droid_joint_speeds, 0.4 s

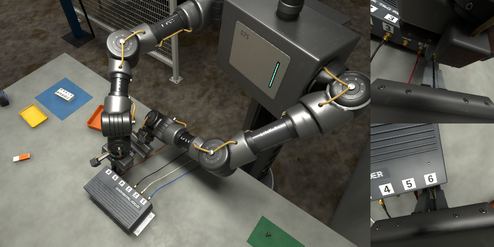R joints 88 5 -115 68 -65 -7 -43, 633 -117 895, 22 -10 -97, 28 -95 16, 15. L joints 58 -14 -100 64 -11 -85 -49, 605 -124 898, 87 12 -48, 27 -93 26, 1. Torso joints 807. Base. Camera 668 384 1786, -34 -48 -81, -82 58 0

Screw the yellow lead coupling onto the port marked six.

[0.02, 0.17, 0.03, 0.10, 0.21, 0.15, -0.06, 1.00, 0.00, 0.00, 0.01, 0.00, 0.00, -0.01, 0.00, 1.00, -0.001, 0.000, 0.000, -0.003]
